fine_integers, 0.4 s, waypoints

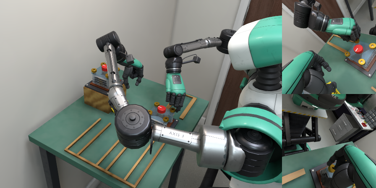R 361 -72 83, 1 2 -100, -63 78 1, 17, tips 15 25 124, 15 69 126, 6 43 74, -10 40 66, -21 39 59. L 530 0 163, 0 1 -100, 39 92 0, 16, tips 14 -25 124, 16 -69 126, 6 -43 74, -10 -40 66, -21 -39 60. Base. Camera 127 748 709, 36 -74 -57, -87 -48 8
36105,-7234,8252,-10407,29499,230,1665,1525,2468,12428,1501,6925,12556,632,4341,7419,-980,4005,6602,-2148,3910,5910,53030,14,16262,-6268,-30730,-92,1646,1435,-2476,12392,1552,-6939,12570,583,-4306,7403,-995,-4041,6612,-2108,-3884,5958,0,0,0

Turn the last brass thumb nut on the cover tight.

37974,-3639,8210,-10431,29522,199,1568,1503,2489,12418,1570,6886,12494,626,4348,7397,-986,4006,6553,-2127,3912,5916,53104,93,16217,-6268,-30686,19,1600,1437,-2468,12328,1538,-6915,12569,668,-4329,7358,-999,-4048,6606,-2081,-3874,5963,-12,24,4
